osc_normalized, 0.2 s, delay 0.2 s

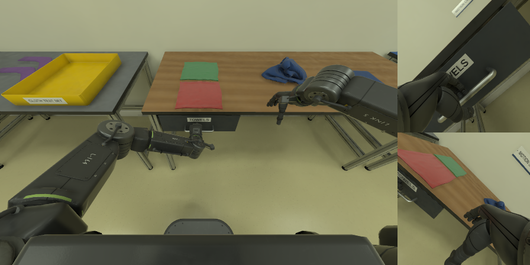R 504 -291 916, 0 0 -100, 100 0 0, 81, tips 13 -10 103, 18 89 104, 3 90 105, -11 90 102, -24 88 86. L 597 0 682, 50 -1 -86, -86 1 -50, 25, tips 12 -20 104, 18 -57 105, 3 -58 105, -10 -58 102, -23 -59 91. Base. Head 0 52. Camera 129 -2 1269, 62 0 -79, 0 -100 0

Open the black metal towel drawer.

[0.000, 0.000, 0.000, 0.000, 0.000, 0.000, -1.00, 0.000, 0.000, 0.000, 0.000, 0.000, 0.000, 0.000, 0.000, 0.000, 0.000, 0.000, 0.000, 0.000, 0.000, 0.000, 0.000, 0.000, 0.000, 0.000, 0.000, 0.000, 0.65, 0.001, -0.014, 0.000, 0.000, 0.019, 0.000, 0.000, 0.016, 0.000, 0.000, 0.020, 0.000, -0.001, 0.020, 0.000, 0.000, 0.000, 0.000, 0.000, 0.000]
